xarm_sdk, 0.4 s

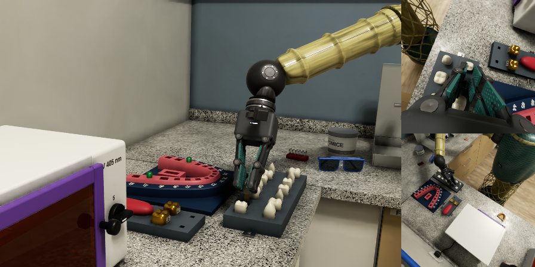R 635 -111 82, -19 48 -86, 93 37 0, 16. Base. Camera 117 578 380, 67 -71 -23, -72 -69 2
arm.set_servo_cartesian([635.2, -110.5, 81.7, 180.0, -31.2, 111.8])
arm.set_gripper_position(118)
base.move(0.0, 0.0, 0.0)

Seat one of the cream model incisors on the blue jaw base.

arm.set_servo_cartesian([684.4, -127.2, 133.2, 179.9, -30.9, 110.4])
arm.set_gripper_position(0)
